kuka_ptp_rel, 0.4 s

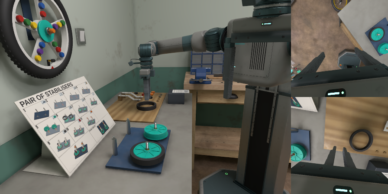R joints 69 74 -72 130 84 -92 99, 439 -385 116, 0 0 -100, -70 -72 -1, 28. L joints 107 52 -89 107 104 -100 71, 562 299 304, 0 0 -100, 26 -97 0, 128. Torso joints 678. Base. Camera 978 519 442, -48 -83 -29, -86 51 -4

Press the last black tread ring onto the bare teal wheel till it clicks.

R: PTP_REL {A1 -4.66, A2 15.87, A3 -0.70, A4 -0.55, A5 1.03, A6 8.47, A7 -15.07}
L: PTP_REL {A1 -0.04, A2 -0.05, A3 -0.02, A4 -0.12, A5 -0.02, A6 0.01, A7 -0.07}
